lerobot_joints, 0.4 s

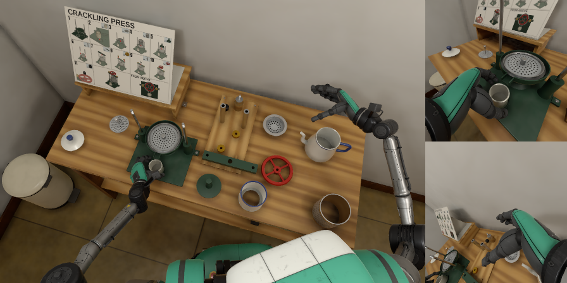R joints 31 46 -11 97 84 -50 42, 589 -217 324, 16 89 -43, 98 -18 1, 96, tips 15 -12 123, 21 106 124, 4 106 125, -13 107 122, -28 104 102. L joints 26 78 -60 107 1 -31 134, 487 352 53, 40 -43 -81, -76 -65 -3, 73, tips 15 -3 124, 24 -90 126, 7 -90 125, -10 -40 66, -21 -39 60. Torso joints 310. Base. Camera 92 147 1202, 39 -2 -92, -5 -100 0
{"right_j1.pos": 30.5, "right_j2.pos": 45.9, "right_j3.pos": -10.7, "right_j4.pos": 96.6, "right_j5.pos": 84.2, "right_j6.pos": -50.3, "right_j7.pos": 41.5, "right_grip.pos": 100, "right_thumb_x.pos": 15.0, "right_thumb_y.pos": -12.1, "right_thumb_z.pos": 123.1, "right_index_x.pos": 21.1, "right_index_y.pos": 105.7, "right_index_z.pos": 124.2, "right_middle_x.pos": 4.0, "right_middle_y.pos": 106.3, "right_middle_z.pos": 125.3, "right_ring_x.pos": -12.5, "right_ring_y.pos": 106.7, "right_ring_z.pos": 121.6, "right_little_x.pos": -28.1, "right_little_y.pos": 104.4, "right_little_z.pos": 102.2, "left_j1.pos": 26.1, "left_j2.pos": 77.8, "left_j3.pos": -60.1, "left_j4.pos": 107.0, "left_j5.pos": 1.4, "left_j6.pos": -30.7, "left_j7.pos": 133.9, "left_grip.pos": 76, "left_thumb_x.pos": 14.9, "left_thumb_y.pos": -2.9, "left_thumb_z.pos": 124.5, "left_index_x.pos": 23.9, "left_index_y.pos": -90.5, "left_index_z.pos": 125.6, "left_middle_x.pos": 6.6, "left_middle_y.pos": -90.5, "left_middle_z.pos": 125.0, "left_ring_x.pos": -10.3, "left_ring_y.pos": -40.0, "left_ring_z.pos": 66.0, "left_little_x.pos": -21.3, "left_little_y.pos": -38.7, "left_little_z.pos": 59.8, "t1.pos": 309.8, "forward.pos": 0.0, "left.pos": 0.0, "turn_left.pos": 0.0}

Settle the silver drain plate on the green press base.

{"right_j1.pos": 30.7, "right_j2.pos": 45.8, "right_j3.pos": -10.8, "right_j4.pos": 96.5, "right_j5.pos": 84.2, "right_j6.pos": -50.3, "right_j7.pos": 41.4, "right_grip.pos": 100, "right_thumb_x.pos": 15.0, "right_thumb_y.pos": -12.1, "right_thumb_z.pos": 123.1, "right_index_x.pos": 21.1, "right_index_y.pos": 105.7, "right_index_z.pos": 124.2, "right_middle_x.pos": 4.0, "right_middle_y.pos": 106.3, "right_middle_z.pos": 125.3, "right_ring_x.pos": -12.5, "right_ring_y.pos": 106.7, "right_ring_z.pos": 121.6, "right_little_x.pos": -28.1, "right_little_y.pos": 104.4, "right_little_z.pos": 102.2, "left_j1.pos": 29.4, "left_j2.pos": 85.7, "left_j3.pos": -58.1, "left_j4.pos": 113.5, "left_j5.pos": 14.3, "left_j6.pos": -30.9, "left_j7.pos": 124.9, "left_grip.pos": 76, "left_thumb_x.pos": 15.1, "left_thumb_y.pos": -2.6, "left_thumb_z.pos": 124.4, "left_index_x.pos": 23.9, "left_index_y.pos": -90.7, "left_index_z.pos": 125.6, "left_middle_x.pos": 6.5, "left_middle_y.pos": -90.7, "left_middle_z.pos": 125.0, "left_ring_x.pos": -10.3, "left_ring_y.pos": -40.0, "left_ring_z.pos": 65.8, "left_little_x.pos": -21.0, "left_little_y.pos": -38.7, "left_little_z.pos": 59.8, "t1.pos": 309.9, "forward.pos": 0.0, "left.pos": 0.0, "turn_left.pos": 0.0}
